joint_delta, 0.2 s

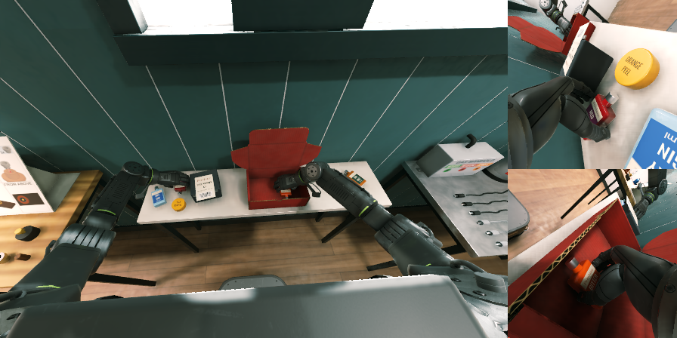R joints 27 36 -44 81 72 -57 -78, 499 -168 821, 24 -6 -97, -1 100 -6, 44, tips 12 10 105, 18 67 105, 3 67 105, -10 67 102, -23 62 92. L joints 32 34 -25 50 88 -69 -113, 549 309 824, 29 -6 -96, -3 100 -8, 64, tips 13 -1 104, 18 -78 105, 3 -77 105, -10 -78 102, -24 -79 90. Torso joints 830. Base. Head -4 53. Camera 128 -4 1491, 59 -4 -80, -6 -100 0

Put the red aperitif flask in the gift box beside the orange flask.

R500501500501500500501485t501531493i499482496m500490497r500497499l500500500 L503493500481500503485501t500500500i500500500m500500500r500500500l500499500 B500500500 E500499
